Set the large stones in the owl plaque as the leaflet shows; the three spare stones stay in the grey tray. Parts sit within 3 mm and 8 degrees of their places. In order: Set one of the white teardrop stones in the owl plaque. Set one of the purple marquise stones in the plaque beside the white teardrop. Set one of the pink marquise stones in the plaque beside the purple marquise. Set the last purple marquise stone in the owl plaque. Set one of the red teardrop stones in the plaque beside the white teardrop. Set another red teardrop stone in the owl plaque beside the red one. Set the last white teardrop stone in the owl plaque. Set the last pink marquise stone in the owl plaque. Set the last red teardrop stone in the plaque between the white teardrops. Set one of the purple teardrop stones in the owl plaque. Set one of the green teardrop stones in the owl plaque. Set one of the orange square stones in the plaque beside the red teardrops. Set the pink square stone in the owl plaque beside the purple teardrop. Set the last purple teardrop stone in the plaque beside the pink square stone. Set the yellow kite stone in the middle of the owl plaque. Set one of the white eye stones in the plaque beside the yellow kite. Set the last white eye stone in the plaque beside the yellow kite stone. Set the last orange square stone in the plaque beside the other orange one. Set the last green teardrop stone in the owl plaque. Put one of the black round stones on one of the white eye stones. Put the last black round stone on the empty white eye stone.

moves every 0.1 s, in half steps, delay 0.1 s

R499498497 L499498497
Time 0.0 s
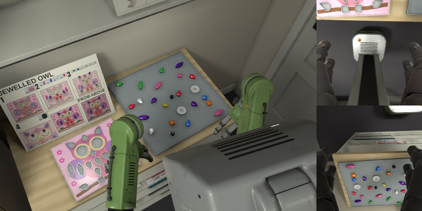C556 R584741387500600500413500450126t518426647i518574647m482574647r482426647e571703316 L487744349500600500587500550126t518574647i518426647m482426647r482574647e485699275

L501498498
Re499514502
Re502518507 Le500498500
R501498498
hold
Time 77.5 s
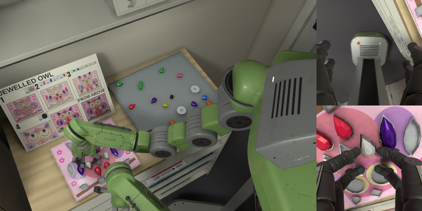C556 R441796376500600500401500487027t518478647i518521647m482517645r482482644e518740370 L483769324500600500511500599126t518574647i518426647m482426647r482574647e542724278

R502488499r500496501
R504476501r500497501
R512468505m500503501r500499501
R526470511500502500500i500499500m500504501
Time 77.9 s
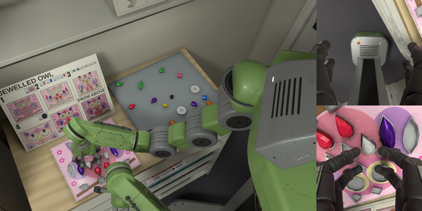C556 R441793376500600500401500487029t518478647i518523647m482517645r482479645e518741370 L483769324500600500511500599126t518574647i518426647m482426647r482574647e542724278

R548480520500506500500i500499500m500504501r500500501
R573494532500510500500
R596500545499514498500r500499501
R613500553499516498500m500501500r500499500
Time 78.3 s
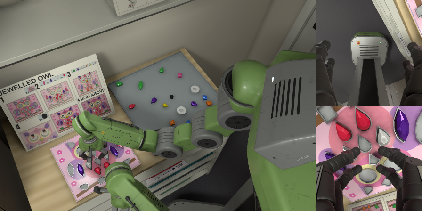C556 R453790381499600500400499492029t518478647i518523647m482521646r482478646e530746372 L483769324500600500511500599126t518574647i518426647m482426647r482574647e542724278

R620500555501516497500
R622500554501516497500
R622502556501518497500
R622502556501518497500
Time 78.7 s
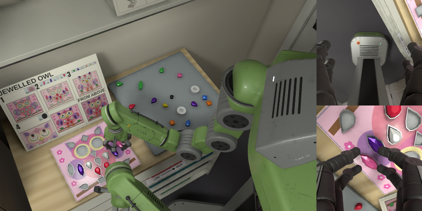C556 R478789393499600500400499504029t518478647i518523647m482522646r482478646e551752371 L483769324500600500511500599126t518574647i518426647m482426647r482574647e542724278

R622502554499516498500
R622502556501516497500
R622500556501518497500
R622500554501518497500
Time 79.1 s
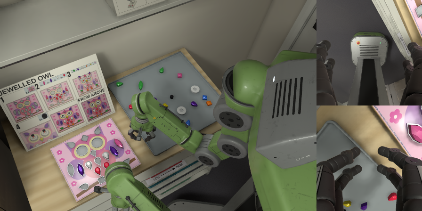C556 R503789405499600500401499516029t518478647i518523647m482522646r482477646e567752365 L483769324500600500511500599126t518574647i518426647m482426647r482574647e542724278

R622502554501516497500
R622502556501516497500
R622502556501518497500
R622500554501518496500
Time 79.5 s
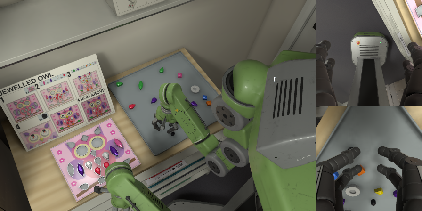C556 R528789416498600499404498528029t518478647i518523647m482522646r482477646e572751356 L483769324500600500511500599126t518574647i518426647m482426647r482574647e542724278

R622500556501516496500
R622500556501516497500
R624500555503518497500
R624500555503518495500
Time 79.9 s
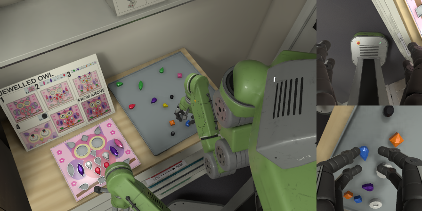C556 R553790428498600499408499540029t518478647i518523647m482522646r482477646e566750357 L483769324500600500511500599126t518574647i518426647m482426647r482574647e542724278

R622500556501516496500
R619500553501516497500
R607506546501514497500
R588510540501512497500
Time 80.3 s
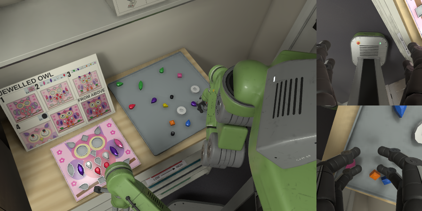C556 R578790439499600500414499550029t518478647i518523647m482522646r482477646e565750368 L483769324500600500511500599126t518574647i518426647m482426647r482574647e542724278

R563514528501508497500
R538514515501506497500
R519510507
R507506502
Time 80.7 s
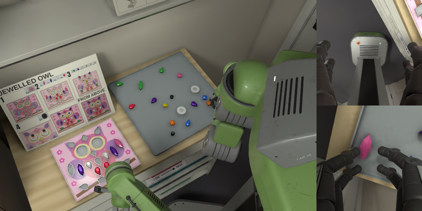C556 R589793444499600500417499555029t518478647i518523647m482522646r482477646e567751374 L483769324500600500511500599126t518574647i518426647m482426647r482574647e542724278

hold
hold
hold
hold
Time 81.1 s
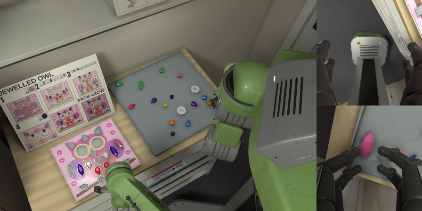C556 R590794445500600500417500555029t518478647i518523647m482522646r482477646e567751373 L483769324500600500511500599126t518574647i518426647m482426647r482574647e542724278

hold
R501498496
hold
R501500496
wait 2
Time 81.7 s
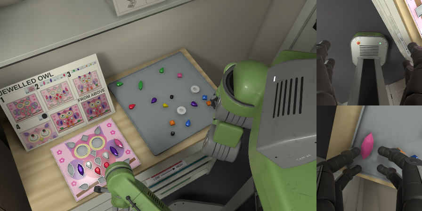C556 R590794444500600500417500555029t518478647i518523647m482522646r482477646e567751373 L483769324500600500511500599126t518574647i518426647m482426647r482574647e542724278

R500498500
R495500497503500497500
R489502493508500493500
R487504492512500492500
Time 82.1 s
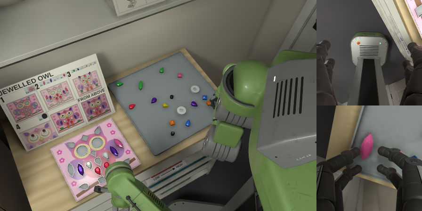C556 R589794444502600503417500555029t518478647i518523647m482522646r482477646e566752371 L483769324500600500511500599126t518574647i518426647m482426647r482574647e542724278

R492504494514500491500
R497504497511500495500
R498502501
R495500506
